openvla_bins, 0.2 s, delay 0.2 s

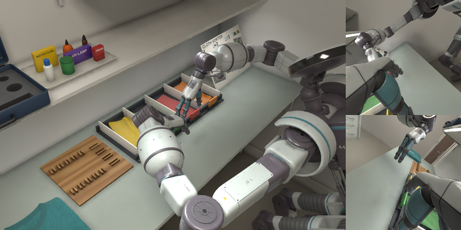R 88 -25 1608, -2 77 64, -67 47 -58, 119, tips 20 -15 151, 32 130 153, 5 131 155. L 13 110 1398, 8 70 71, -66 58 -49, 119, tips 21 14 152, 30 -129 154, 6 -130 155. Base. Camera 1131, 2 -78 -63

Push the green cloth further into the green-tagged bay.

156 131 119 124 126 130 255 129 129 128 127 127 128 128 128 128 128 128 128 128 128 128 255 128 128 128 128 128 128 128 128 128 128 128 128
